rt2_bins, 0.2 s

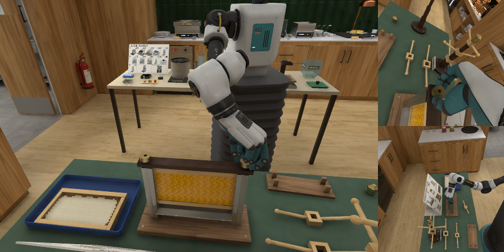R 607 -222 251, 0 0 -100, 58 82 0, 22, tips 16 28 124, 24 66 125, 6 65 124, -10 40 62, -21 39 57. Base. Camera 1013 -395 599, -86 7 -50, 9 100 -2

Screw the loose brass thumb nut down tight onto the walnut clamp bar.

0 128 128 128 128 128 43 237 128 129 128 128 127 128 128 128 128 128 128 127 128 128 127 128 128 128
